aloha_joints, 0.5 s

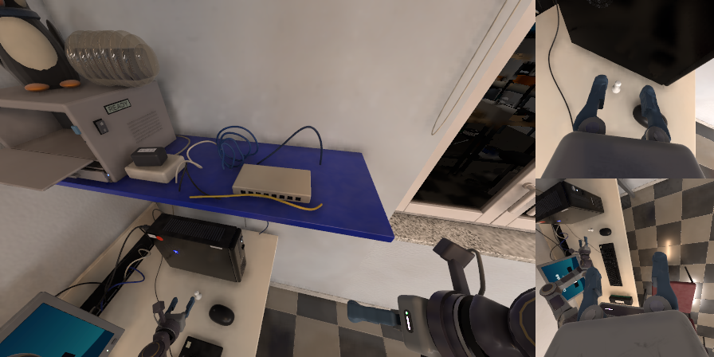R joints 153 34 77 100 78 -46 164, 350 -124 598, 28 28 -92, 6 -96 -28, 72. L joints 68 62 39 102 -51 48 89, 405 365 157, 86 21 -47, 24 -97 0, 46. Torso joints 590. Base. Camera 244 18 906, 77 16 -62, 21 -98 0
[1.184, 1.079, 0.687, 1.783, -0.884, 0.844, 1.546, 0.64, 2.671, 0.592, 1.338, 1.751, 1.369, -0.801, 2.861, 1.00, 0.590, 0.000, 0.000, 0.000]

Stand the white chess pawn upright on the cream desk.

done
